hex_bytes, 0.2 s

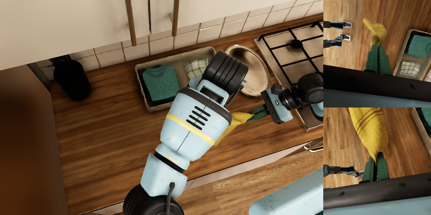R 302 789 328, -72 67 -18, -23 1 97, 4. L 87 629 261, -20 98 -7, -29 1 96, 2. Base. Camera 1944, 0 91 42, 100 -1 0

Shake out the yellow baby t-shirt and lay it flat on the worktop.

7D47F291E8048AF7E4FC3800800800800800800FFF800800800
